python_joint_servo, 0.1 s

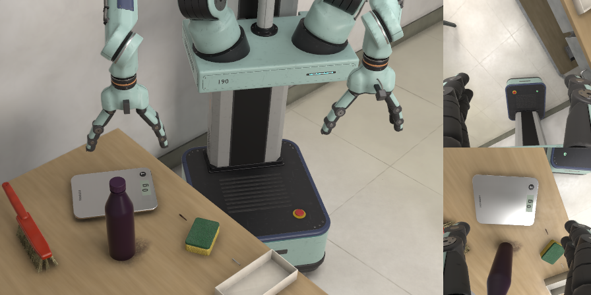R joints 39 24 21 92 -51 73 -116, 545 -502 208, 0 0 -100, 0 100 0, 152, tips 0 -92 177, 15 90 178, -15 90 178. L joints -24 42 -7 73 -40 86 90, 652 72 278, 0 0 -100, 0 -100 0, 152, tips 0 92 177, 15 -91 178, -15 -91 178. Torso joints 500. Camera 1993 -596 1390, -75 18 -64, 20 98 4
right.servo_j([0.672, 0.410, 0.367, 1.610, -0.896, 1.278, -2.026])
right.gripper.move(0.152)
right.move_thumb(0.000, -0.092, 0.177)
right.move_index(0.015, 0.090, 0.178)
right.move_middle(-0.015, 0.090, 0.178)
left.servo_j([-0.424, 0.725, -0.114, 1.281, -0.705, 1.506, 1.564])
left.gripper.move(0.152)
left.move_thumb(0.000, 0.092, 0.177)
left.move_index(0.015, -0.091, 0.178)
left.move_middle(-0.015, -0.091, 0.178)
torso.move(0.500)

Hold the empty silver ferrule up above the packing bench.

pass
